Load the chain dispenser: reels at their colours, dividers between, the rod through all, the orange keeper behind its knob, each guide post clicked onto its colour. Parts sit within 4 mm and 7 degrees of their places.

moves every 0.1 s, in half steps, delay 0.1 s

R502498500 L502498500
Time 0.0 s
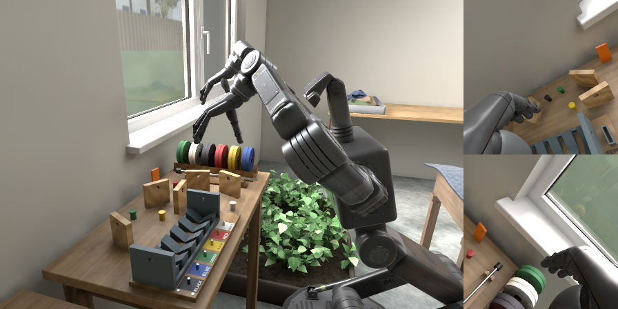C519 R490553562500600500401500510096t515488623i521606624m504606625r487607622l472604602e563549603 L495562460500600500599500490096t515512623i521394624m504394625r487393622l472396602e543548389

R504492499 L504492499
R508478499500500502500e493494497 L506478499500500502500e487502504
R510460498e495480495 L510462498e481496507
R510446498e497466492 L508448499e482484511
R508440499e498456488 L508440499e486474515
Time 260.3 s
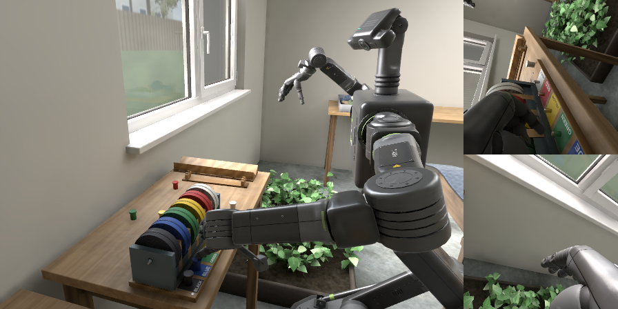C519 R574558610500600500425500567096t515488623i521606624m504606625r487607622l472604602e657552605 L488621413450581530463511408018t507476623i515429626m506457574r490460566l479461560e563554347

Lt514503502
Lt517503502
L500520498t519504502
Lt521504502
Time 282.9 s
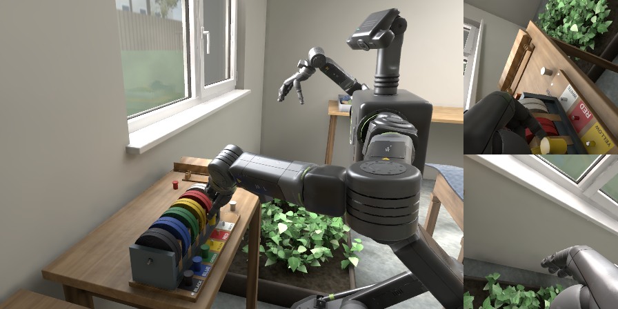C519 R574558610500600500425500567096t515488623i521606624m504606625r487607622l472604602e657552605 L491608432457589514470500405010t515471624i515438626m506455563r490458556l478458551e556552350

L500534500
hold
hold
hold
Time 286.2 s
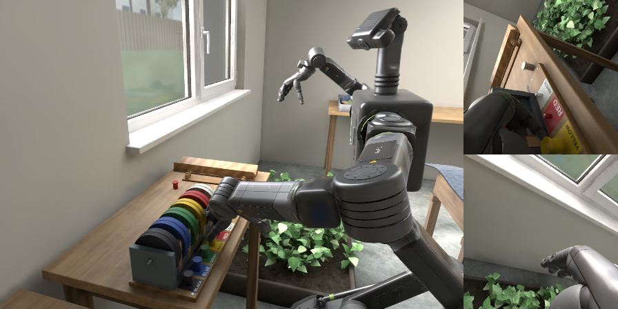C519 R574558610500600500425500567096t515488623i521606624m504606625r487607622l472604602e657552605 L491622432456588516470502405010t516471624i515438626m506455563r490457556l478458550e554553351

Li500499500
Lt500501500i500498500
Lt500501500i500498500
Lt500503500i499498500
Lt500506500i500493500m500502503r500501504l500502503
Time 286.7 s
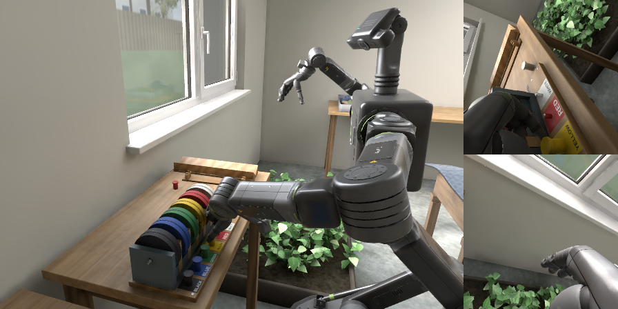C519 R574558610500600500425500567096t515488623i521606624m504606625r487607622l472604602e657552605 L491622432456588516470502405013t515473625i515436626m506455563r490457556l478458550e554553351

Lt500504500i500494499m500501504r500501503l500501503
Lm500501507r500502506l501502506
Lm500500506r500501504l501501503
Lm500500506
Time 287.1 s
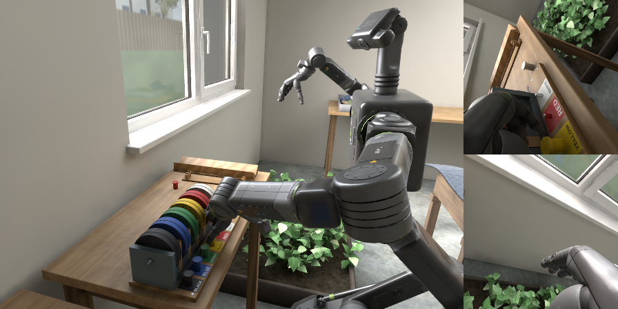C519 R574558610500600500425500567096t515488623i521606624m504606625r487607622l472604602e657552605 L491622432456588516470502405020t515478625i515430625m506456568r490459560l478460554e554553351

Lm500500502r500500502l500500502
L500490502m500500502r500500502
L500474502502502498500m500500502r500500502
L503468508506504497500r500500502l501500502
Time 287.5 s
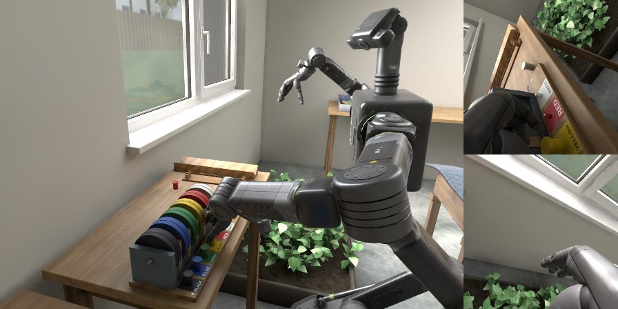C519 R574558610500600500425500567096t515488623i521606624m504606625r487607622l472604602e657552605 L491621433456588516470502405020t515478625i515429625m507457573r490459564l478460558e554553351

L507476519511506495500
L510492528513508496500
L508504527511508495500r500501501
L506512517509506495500
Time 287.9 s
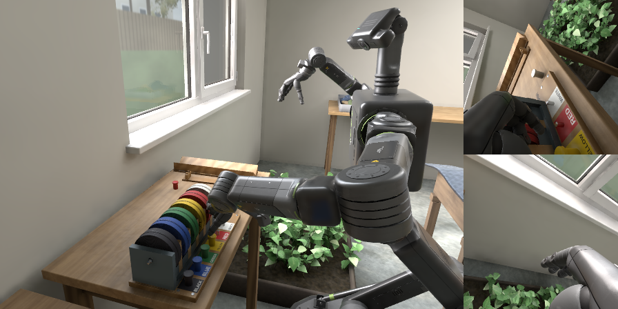C519 R574558610500600500425500567096t515488623i521606624m504606625r487607622l472604602e657552605 L493617436459588522467508406020t515478625i515429625m507457574r490459565l479461559e554553351

L505514507
L506518499
L507520495
L507524493t503500500
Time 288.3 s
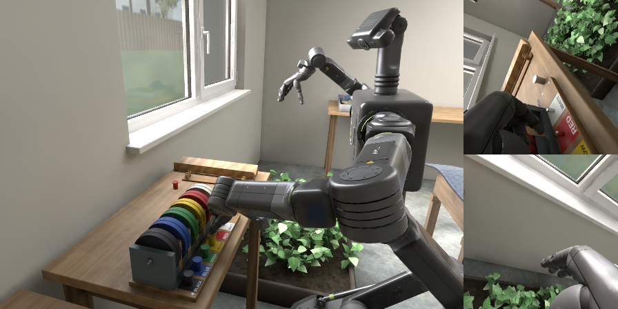C519 R574558610500600500425500567096t515488623i521606624m504606625r487607622l472604602e657552605 L494619438461588527465513407020t512477624i515429625m507457574r490460566l479460559e552554352

L505528495t506500500
L503528496t508501501
L502526498t511502501
Lt513502502
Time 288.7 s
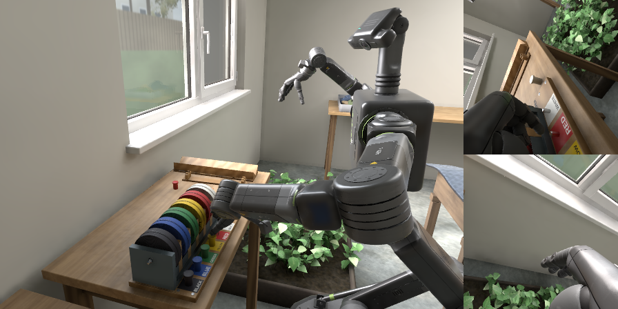C519 R575558610500600500425500566096t515488623i521606624m504606625r487607622l472604602e657552605 L495621437459587526465512407018t507475623i515429625m507457574r490460566l479460559e553554352

Lt515503502
Lt517503502
L500520498501502494500t518508502i500496500
L500502498t520513502i500493500
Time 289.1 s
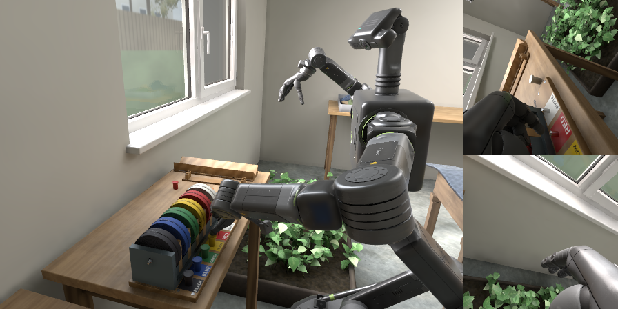C519 R574558610500600500425500567096t515488623i521606624m504606625r487607622l472604602e657552605 L495621437459587526465511407018t507475623i515429625m507457574r490460566l479460559e554554351

L500476498t521514502
L503440496t521514501
L503408496t514510500
L499386504t493499500
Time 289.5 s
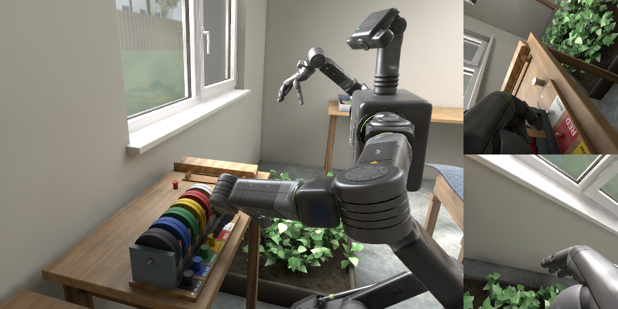C519 R574558610500600500425500567096t515488623i521606624m504606625r487607622l472604602e657552605 L495616437461588526464512407034t527488625i515422625m507456574r490460566l479460559e555554351

L494384513500498500500t487495500e498478500
L481398538498496502500t487495500e474474513
L469420562498494502500e449468529
L458454587498492502500t497498500e426472550
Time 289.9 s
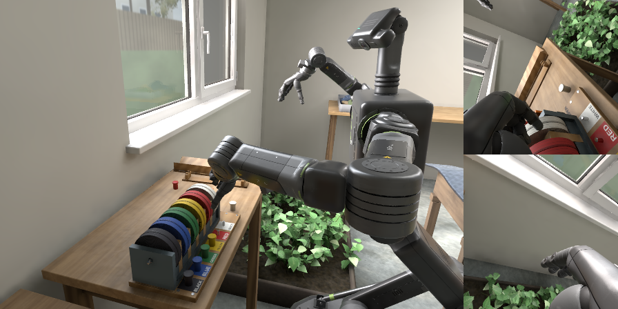C519 R574558609500600500425500567096t515488623i521606624m504606625r487607622l472604602e657552605 L494595440460588526465512407032t518486625i515422625m507456574r490460566l479460559e555550351

L450482600497490504500t499499500e419474561
L449504606497488506500e415476573
L449510606497488506500
L449514606497488506500
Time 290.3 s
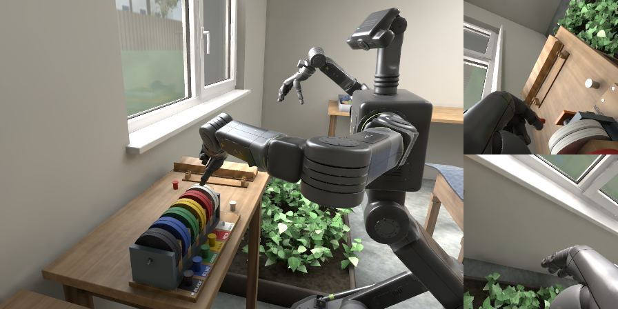C519 R574558610500600500425500567096t515488623i521606624m504606625r487607622l472604602e657552605 L485589458457588521471509405031t515485625i515422625m507456574r490460566l479460559e540544362

L449514608499490506500
L449516606499490506500e436478598
L449514606497488506500
L449512606497488508500
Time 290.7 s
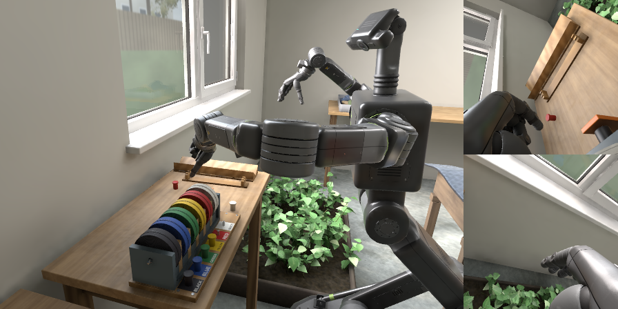C519 R574558610500600500425500566096t515488623i521606624m504606625r487607622l472604602e657552605 L474592481453587516479506403031t515485625i515422625m507456574r490460566l479460559e523539385

L451514604497488508500
L449516602497490506500e464494616
L449516604497490506500
L449516604497490506500
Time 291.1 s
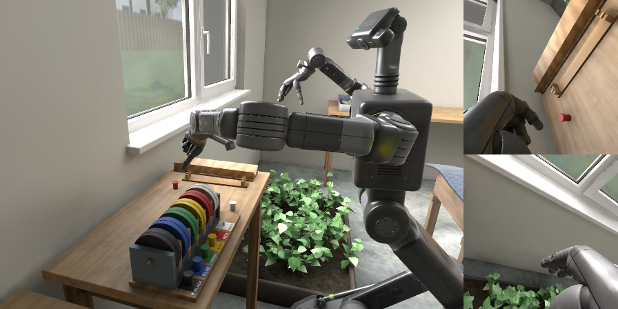C519 R574559610500600500425500567096t515488623i521606624m504606625r487607622l472604602e657552605 L464595501449585510486503401031t515485625i515422625m507456574r490460566l479460559e515537408

L449520602499488506500
L452532598499488506500
L455550589497490506500
L466572570497494506500e508556604
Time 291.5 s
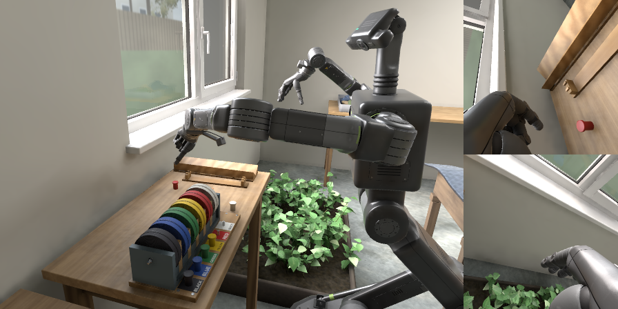C519 R574558610500600500425500567096t515488623i521606624m504606625r487607622l472604602e657552605 L455599521446584504493501400031t515485625i515422625m507456574r490460566l479460559e514544431

L476586545499496504500e512560574
L487582520
L493564505
L498534498
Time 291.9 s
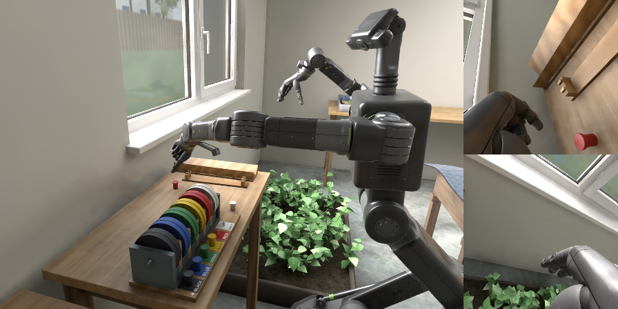C519 R574559610500600500425500567096t515488623i521606624m504606625r487607622l472604602e657552605 L450614530445583502496500400031t515485625i515422625m507456574r490460566l479460559e515554442

L501512496
hold
hold
hold
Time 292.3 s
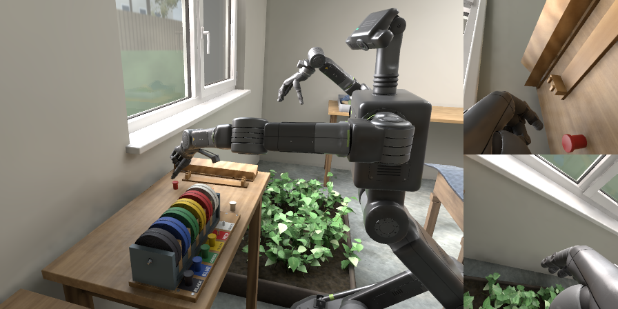C519 R574558610500600500425500567096t515488623i521606624m504606625r487607622l472604602e657552605 L450617530444583502496500400031t515485625i515422625m507456574r490460566l479460559e515555442

hold
hold
L503498496
L503498494
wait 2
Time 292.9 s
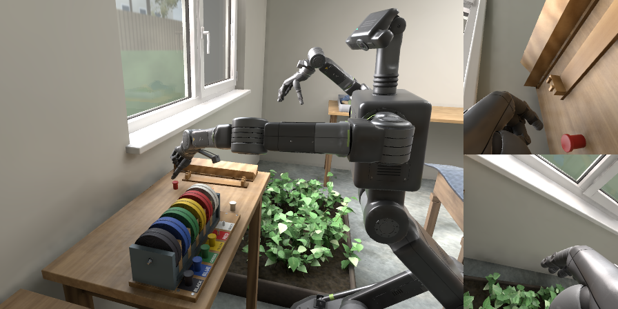C519 R574558610500600500425500567096t515488623i521606624m504606625r487607622l472604602e657552605 L450618529444583502496500400031t515485625i515422625m507456574r490460566l479460559e515555442

hold
L500516498t500497500i500503500
L500534500t500495500i500505500
L502546500t500495500
L502538500t500495500i500504500
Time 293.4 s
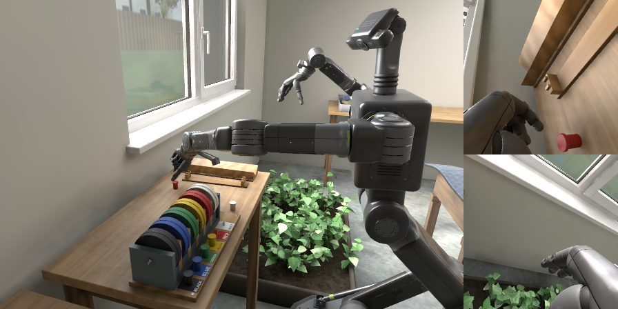C519 R574558610500600500425500567096t515488623i521606624m504606625r487607622l472604602e657552605 L450621529444583502496500400027t515482625i515425625m507456574r490460566l479460559e515557442

L502524498t500496500i500504500
Lt500495500i500504500
Lt500495500i500504500
Lt500495500i500504500
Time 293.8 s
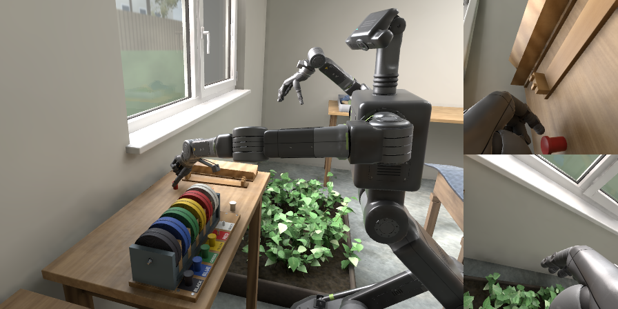C519 R574558610500600500425500567096t515488623i521606624m504606625r487607622l472604602e657552605 L450626529444583502496500400018t515476625i515430625m507456574r490460566l479460559e516561443

Lt500495500i500504500
Lt500495500i500504500
Lt500495500i500504500
Lt500494500i500505500
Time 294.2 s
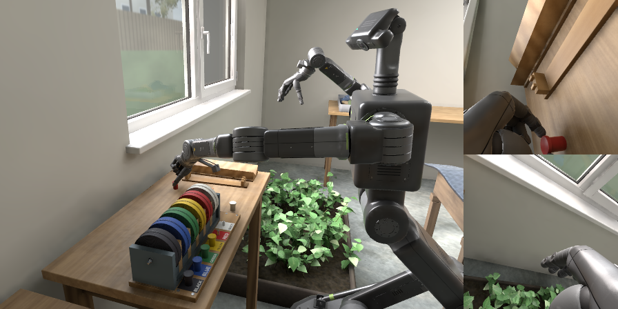C519 R574558610500600500425500567096t515488623i521606624m504606625r487607622l472604602e657552605 L450626529444583502496500400010t515470625i515434625m507456574r490460566l479460559e516561443

Lt500495499i500505499m500500499
Lt501490497i502510497m500500497r500500497l500500498
Lt501486495i502514495
Lm500500497r500500497l501500497
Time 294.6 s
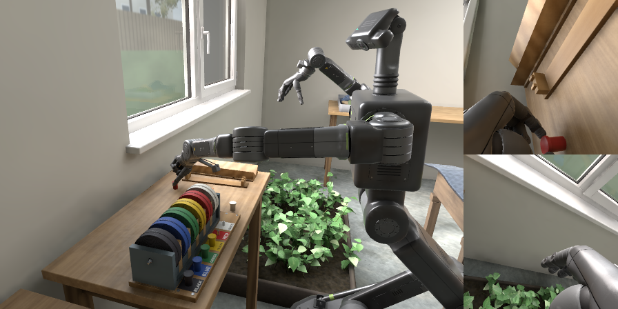C519 R574558610500600500425500567096t515488623i521606624m504606625r487607622l472604602e657552605 L450626529444583502496500400009t515469625i515435626m507456573r490460565l479460559e516561443

Lt501484495i502515496m500500497r500500497
Li502514496m500500497r500500497l501499498
Lm500500497r500500497l500500498
hold
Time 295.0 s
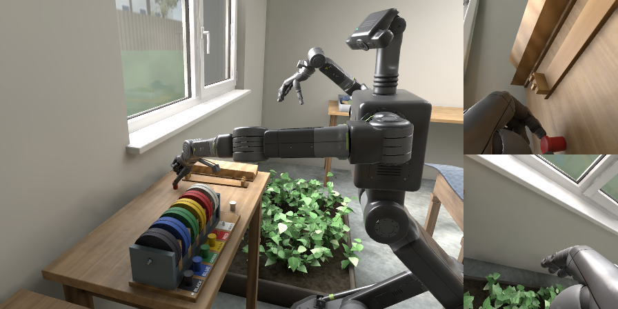C519 R574558610500600500425500567096t515488623i521606624m504606625r487607622l472604602e657552605 L450626529444583502496500400008t515469624i515436625m507456569r490460561l479460555e516561443

Lm500500497r500499497l500500498
hold
Lm500500497r500499498l500499498
hold
L500494498m500499498r500499499l500499498
L501472496
L503446494e493456489
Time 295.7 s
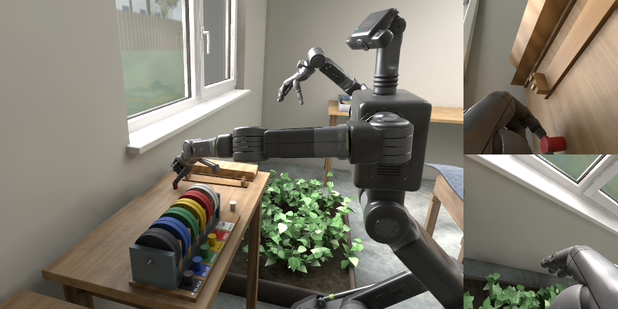C519 R574559610500600500425500567096t515488623i521606624m504606625r487607622l472604602e657552605 L450626529444583502496500400008t515469624i515436625m507455564r490459557l478459551e516560443

L511416481m500500499r500499499
L519400466500502500500
L531402440500504500500
L542418419500508500500
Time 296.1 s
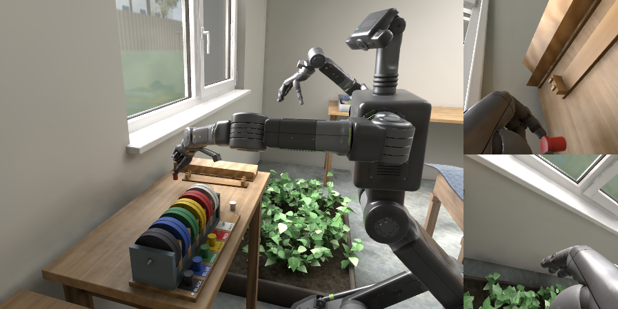C519 R574559610500600500425501567096t515488623i521606624m504606625r487607622l472604602e657552605 L452610526444583503495500400008t515469624i515436625m507455563r490458556l478459551e514546433

L552440400500508500500e502434381
L555454395500510498500e513444379
L558464391500510498500
L558464391500510498500
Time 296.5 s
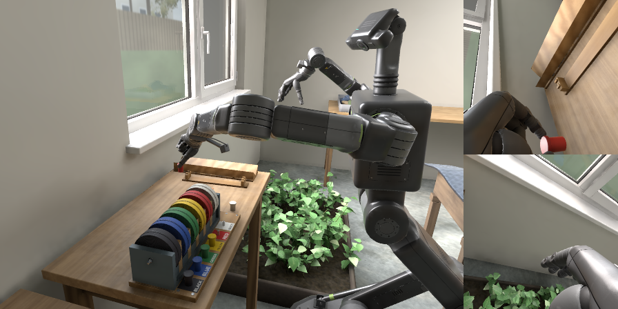C519 R574558610500600500425501567096t515488623i521606624m504606625r487607622l472604602e657552605 L462599507444583506489500401008t515469624i515436625m507455563r490458556l478459551e515535410

L560466391498510500500
L558464391498510500500
L558466391500510500500e553494384
L558466391500510498500
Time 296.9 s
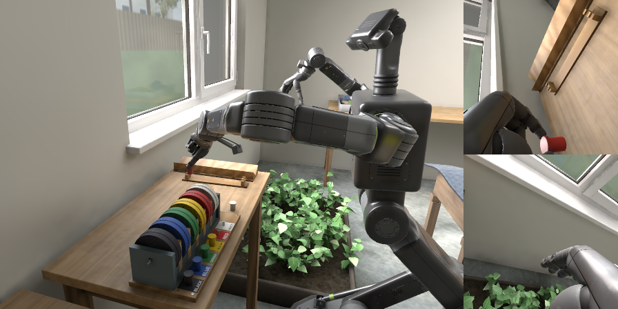C519 R574558610500600500425500567096t515488623i521606624m504606625r487607622l472604602e657552605 L472593489444583509484500401008t515469624i515436625m507455563r490458556l478459551e521533392

L558466389498510498500
L556466391498510498500
L556468389500510498500
L556474391500510500500
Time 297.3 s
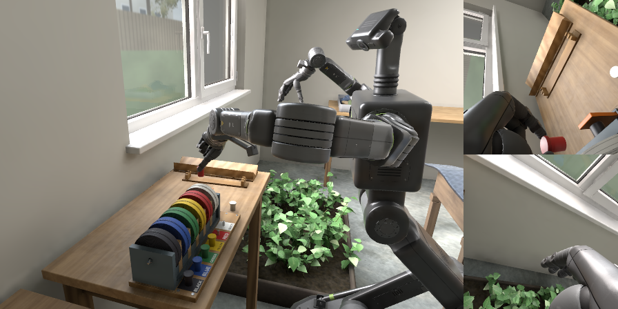C519 R574558610500600500425500567096t515488623i521606624m504606625r487607622l472604602e657552605 L483587469445583513477500403008t515468624i515436625m507455563r490458556l478459551e534534370

L553502396500508500500
L548534406498508500500
L532576432498506498500
L517604462e527530480
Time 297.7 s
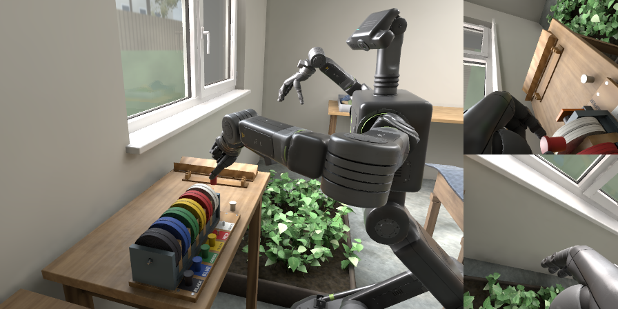C519 R574558610500600500425500567096t515488623i521606624m504606625r487607622l472604602e657552605 L494588447446582516471500404008t515468624i515436625m507455563r490458556l478459551e553546352

L504620486e500516498
L500616498e485510508
L498596500
L498568500
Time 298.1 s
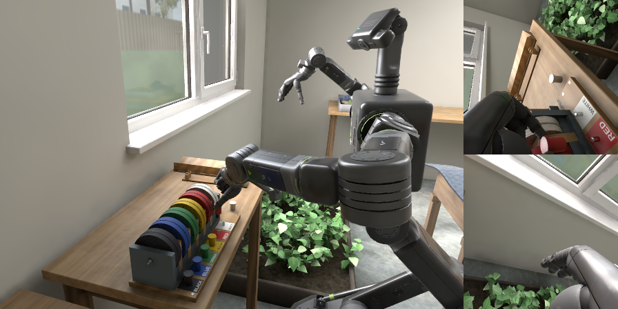C519 R574558610500600500425500567096t515488623i521606624m504606625r487607622l472604602e657552605 L496607445447583516470500404008t515468624i515436625m507455563r490458556l478459551e553548352

L500536498
hold
hold
L498498500
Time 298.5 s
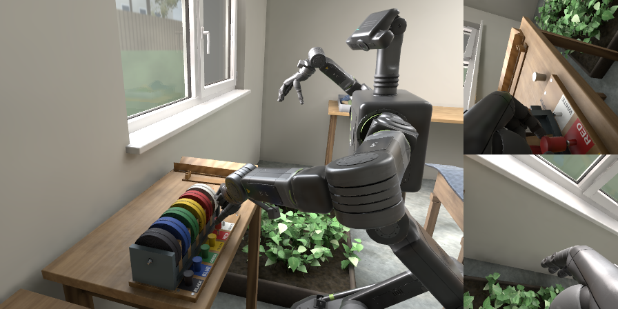C519 R574558610500600500425500567096t515488623i521606624m504606625r487607622l472604602e657552605 L496617444446583516471500404008t515468624i515436625m507455563r490458556l478459551e551549353

Lt502485495r499499499
L498500500
L498506500502500500500
L498510500504500501500
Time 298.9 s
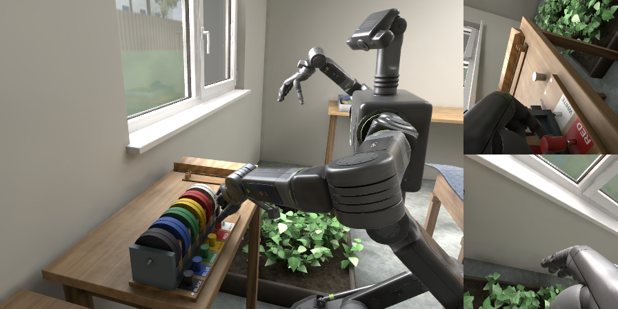C519 R574558610500600500425500567096t515488623i521606624m504606625r487607622l472604602e657552605 L496617444446583516471500404008t515468624i515436625m507455563r490457556l478459551e551549353

L496512497504500501500
L498510498504500501500
L498510498
L500510500
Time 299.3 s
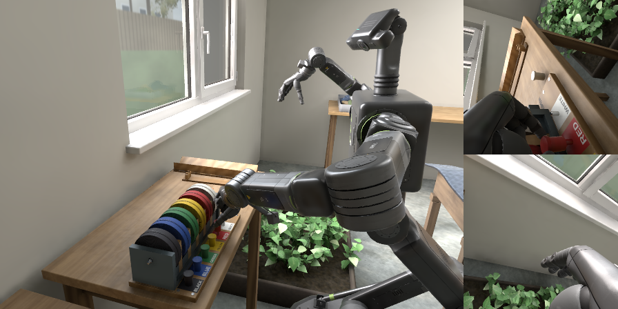C519 R574558610500600500425500567096t515488623i521606624m504606625r487607622l472604602e657552605 L495619444446582518470502404008t515468624i515436625m507455563r490457556l478459551e551550353

L500512500
L500512500
L498512500
L498510500
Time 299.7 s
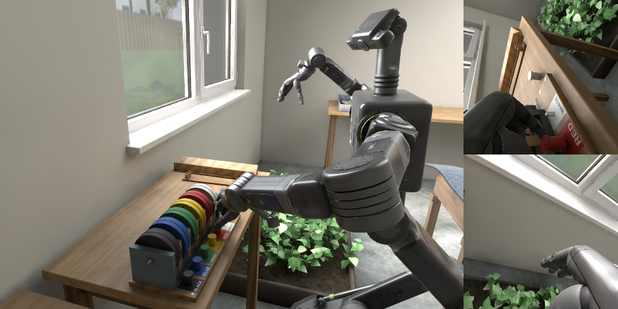C519 R574558610500600500425500567096t515488623i521606624m504606625r487607622l472604602e657552605 L495621444446582519470502404008t515468624i515436625m507455563r490457556l478459551e550551353

hold
hold
hold
hold
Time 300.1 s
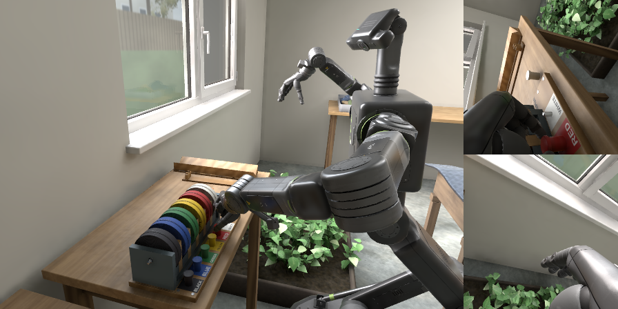C519 R574558610500600500425500567096t515488623i521606624m504606625r487607622l472604602e657552605 L495622444446582519470502404008t515468624i515436625m507455563r490457556l478459551e550551354

hold
L498500502
hold
L498500502
hold
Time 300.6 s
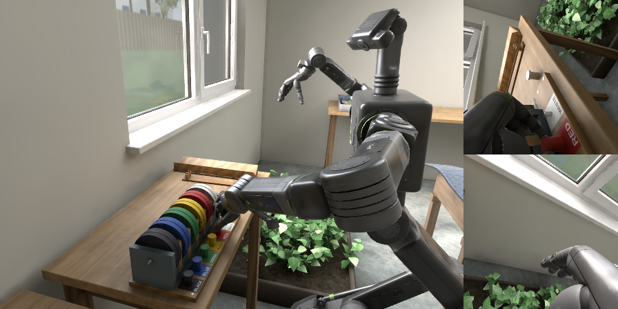C519 R574558610500600500425500567096t515488623i521606624m504606625r487607622l472604602e657552605 L495622444446582519471502404008t515468624i515436625m507455563r490457556l478459551e550551354

hold
Lt501492498i501508498
Lt500499500i500501500
Lt500501500i500499500
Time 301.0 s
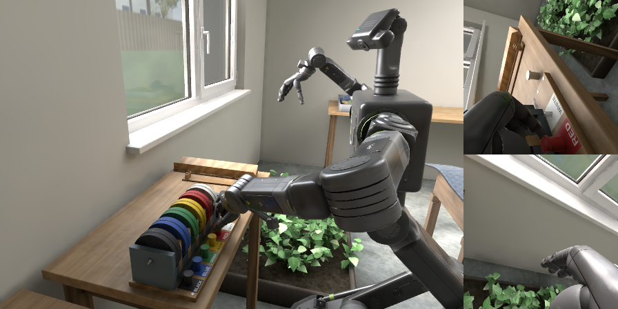C519 R574558610500600500425500567096t515488623i521606624m504606625r487607622l472604602e657552605 L495622445446582519471502404009t515469624i515436625m507455563r490457556l478459551e550551354

Lt500501500i500498500
Lt500502500i500498500
Lt500502500i500497500
Lt500507500i500495500m500501504r500501504l500501503
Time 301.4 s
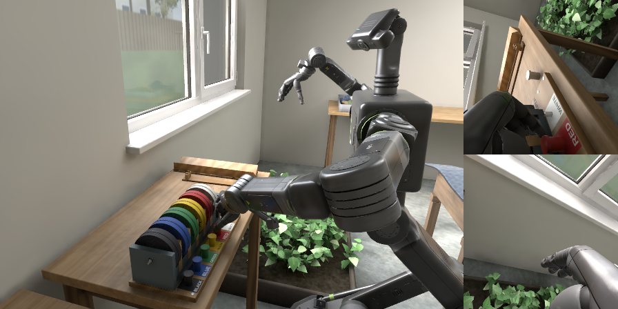C519 R574558610500600500425500567096t515488623i521606624m504606625r487607622l472604602e657552605 L495622445446582519470502404013t515472625i515433626m507455563r490457556l478459551e550551354

Lt500506500i500497500m500501506
Lt500504500m499500507r500502507l501502506
Lm499500506l501501503
Lm500500502r500499503l500500503
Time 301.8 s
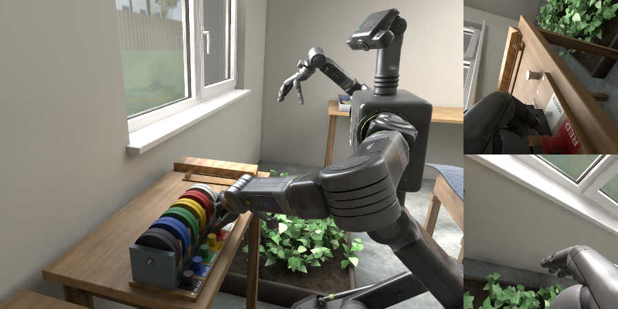C519 R574558610500600500425500567096t515488623i521606624m504606625r487607622l472604602e657552605 L495622445446582519471502404020t515477625i515429626m506456570r490459563l478461556e550551354

Lm500500502r500500502l500500502
L500490500m500500502r500500502l501501502
L502474502500502500500r500501502l501500502
L505468511504504499500m500500502
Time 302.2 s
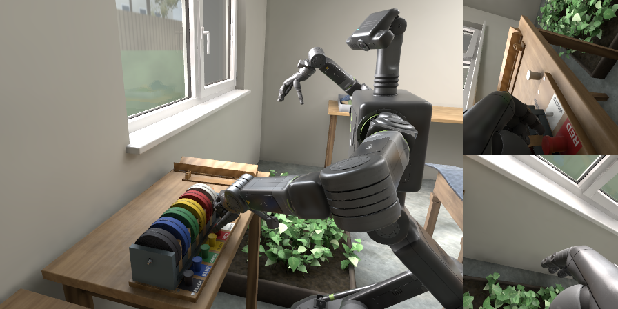C519 R574558610500600500425500567096t515488623i521606624m504606625r487607622l472604602e657552605 L495621445446582519470502404020t515477625i515429626m506457572r490459565l479461558e550551354

L509478521509508495500m500500502l500500501
L512492528513510494500
L511504524511510493500
L508510515508508497500
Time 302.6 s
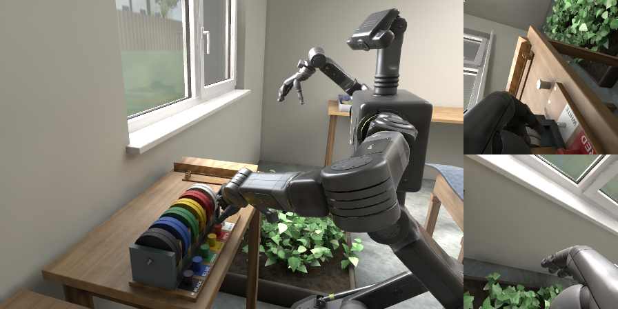C519 R574558610500600500425500567096t515488623i521606624m504606625r487607622l472604602e657552605 L497618449450582526466509406020t515477625i515429626m506457574r490460566l478461560e550551354

L507514505
L508518497
L507520495
L507524493t504500500
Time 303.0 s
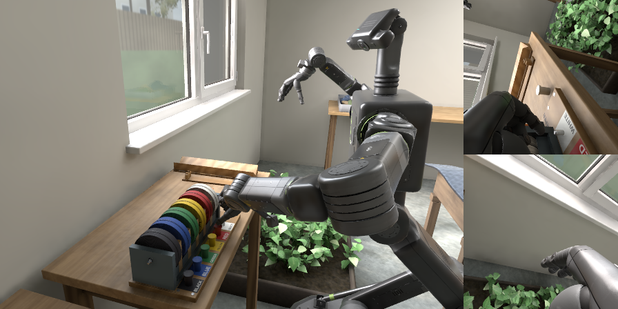C519 R574558610500600500425500567096t515488623i521606624m504606625r487607622l472604602e657552605 L499620450450581530463511408018t509476624i515429626m506457574r490460566l478461560e549553354

L507528493t508501501
L505526495t511502501
L503522496t514503502
Lt517504502
